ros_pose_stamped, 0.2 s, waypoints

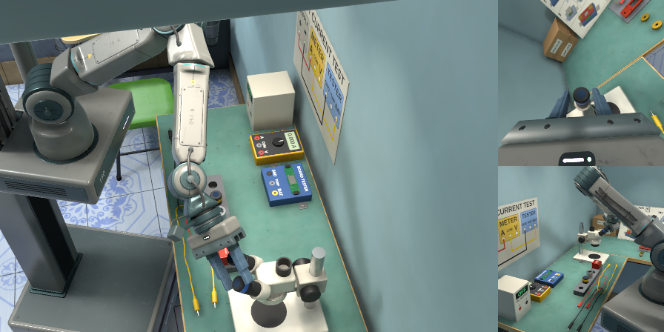R 574 -362 1031, 56 -58 -59, -73 0 -69, 44. Camera 686 -938 2056, -10 65 -75, 99 16 1
pose: {position: {x: 0.5744, y: -0.3623, z: 1.0308}, orientation: {x: -0.545, y: 0.705, z: -0.452, w: 0.047}}
gripper: {position: 0.0435}

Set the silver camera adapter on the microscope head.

pose: {position: {x: 0.5565, y: -0.3547, z: 1.0477}, orientation: {x: -0.549, y: 0.701, z: -0.452, w: 0.045}}
